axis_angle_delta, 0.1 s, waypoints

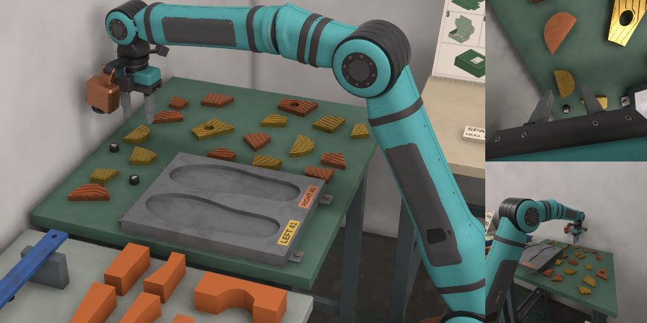R 883 -31 60, 0 0 -100, -100 3 0, 51. Camera -86 1304 930, 40 -76 -52, -89 -46 -1

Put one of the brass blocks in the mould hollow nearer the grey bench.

position: 0.1 0.0 -1.8; rotation: -0.60 -0.77 0.21 0.2
